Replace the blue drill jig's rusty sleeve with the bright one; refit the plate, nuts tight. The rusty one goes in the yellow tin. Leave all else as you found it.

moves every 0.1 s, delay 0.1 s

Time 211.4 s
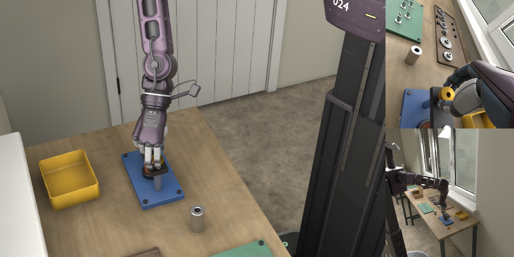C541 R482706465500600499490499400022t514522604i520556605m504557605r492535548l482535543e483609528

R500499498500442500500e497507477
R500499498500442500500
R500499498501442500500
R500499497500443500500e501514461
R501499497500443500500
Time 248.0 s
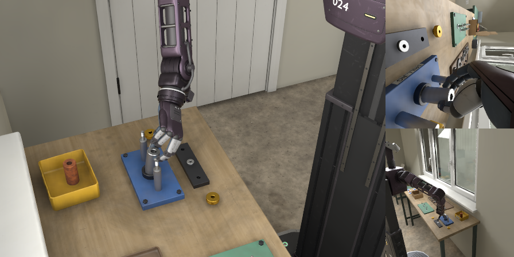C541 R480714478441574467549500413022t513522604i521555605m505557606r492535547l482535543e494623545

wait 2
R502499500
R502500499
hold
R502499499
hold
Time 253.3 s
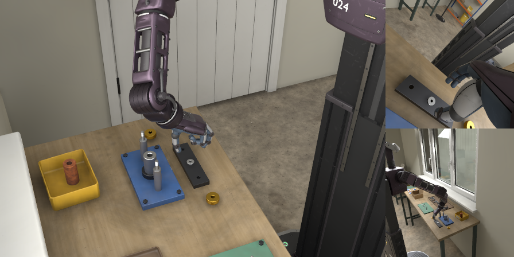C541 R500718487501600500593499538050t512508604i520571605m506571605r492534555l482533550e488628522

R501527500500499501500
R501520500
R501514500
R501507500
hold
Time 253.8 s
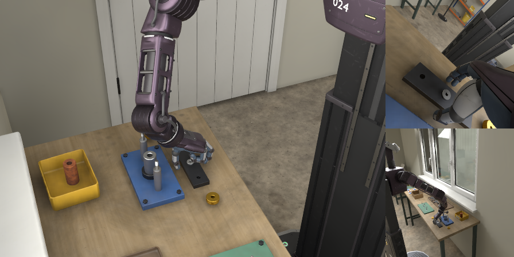C541 R500730487500600500592500539055t512506604i520573605m506573605r492534555l482533550e492637515

R501500500
hold
Rt500507500i500494500m500494500
Rt500513500i500488500m500488500
Rt500513500i500488500m500488500
Rt500508500i500492500m500492500
Rt501508499i499498499m499499499
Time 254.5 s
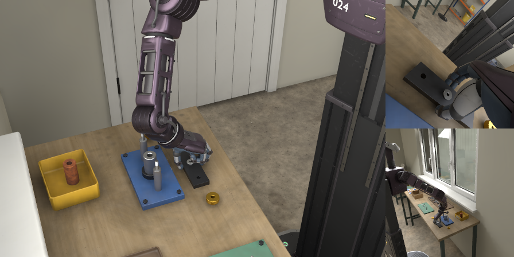C541 R500730487500600500592500539037t512514605i521563606m506563606r492534555l482533550e492637515

Rt502523494i498491498m499493497r500500498l500500498
Rt503535488i498485496m499486495
Ri498483496m500485495r500500497
R501497499t504535486i498479494m500481493l501500498
R500486499r500500498
R499472499r500500498l501500498
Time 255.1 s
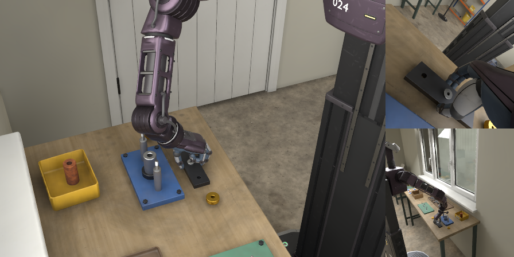C541 R500730487500600500592500539034t512517604i519563605m506563605r492534552l482533548e492636515

R498457499m499482494r500500498l500500498e486471516
R497447498500501500500e484464514
R489446494r500500498l500500498e484462507
R480454490e485464496
R467471485501501499500e488476481
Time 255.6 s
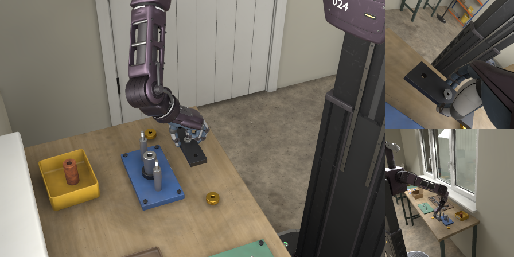C541 R496706485500600500592500538034t513517604i519563605m506563605r492533549l482533545e484618521

R460486481t503535486r499501499l500501499e491486468
R473495486500500500500e495494475
R490499494
hold
Ri499480495r500501499l500501499
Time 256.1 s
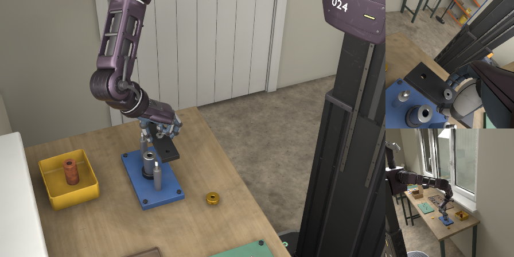C541 R483702479501600500593499537034t512517604i519563605m506563605r491534548l482534543e481614512

hold
hold
R493499496e499499492
R486500494e498499483
R485501493
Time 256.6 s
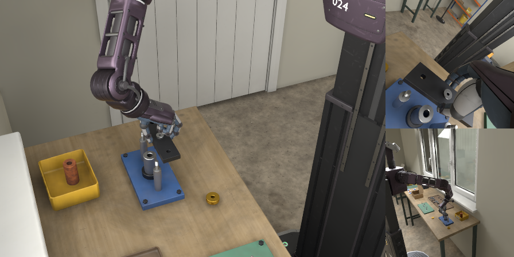C541 R481702478500600500593500537034t511517604i521563605m506563605r492535547l482535543e481614508

R489502495
R495502498
R500501499
R501500500
hold
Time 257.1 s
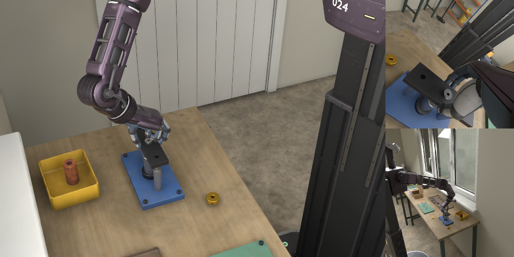C541 R476704476500600500593500537034t511517604i521563605m506563605r492535547l482535543e482616505

R501499499t506535486m499481493r500501500
hold
R503498499
hold
R503498501
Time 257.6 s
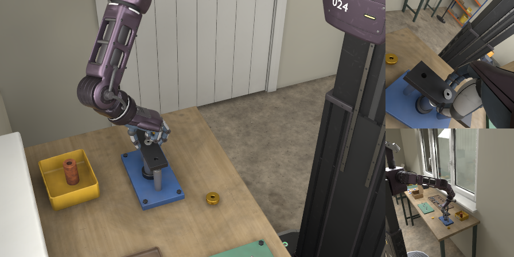C541 R477705476500600500593500538034t513517604i521563605m506563605r492536547l482535543e482616505

R502498502
R501498502
hold
R500498500
hold
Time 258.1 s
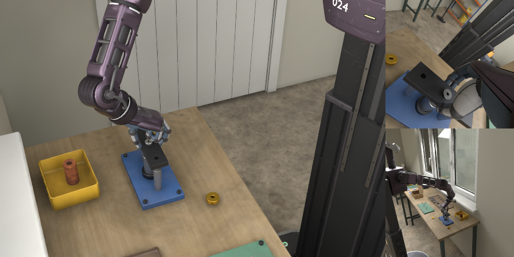C541 R477705477500600500593500538034t513517604i521563605m506563605r492536547l482535542e482616505

R501499500
R501500500
R501500500
hold
hold
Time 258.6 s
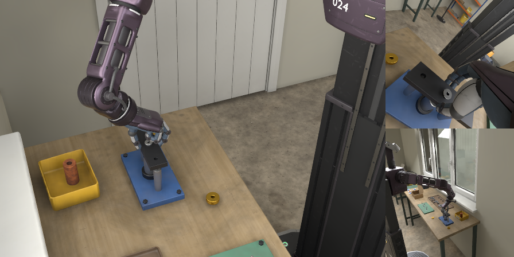C541 R476705477500600500593500537034t513517604i521563605m506563605r492536547l482535542e482617505

R502500500
R502503499
R502503499
R501501499
hold
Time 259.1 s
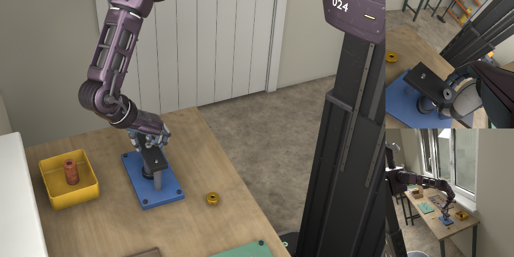C541 R477707476500600500593499538034t513517604i521563606m506563605r492536547l482535542e483618504

R500498499
hold
R501498498
R502498499
R503498500
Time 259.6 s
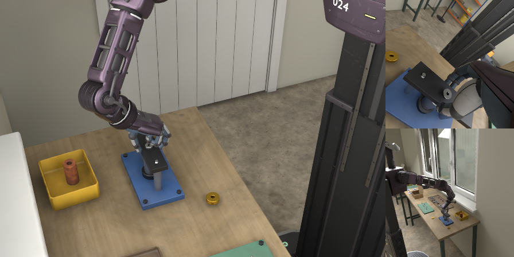C541 R477707476500600500593500538034t513517604i521563606m506563605r492536547l482535542e483618503

hold
R502498501
R501498502
hold
R500498501
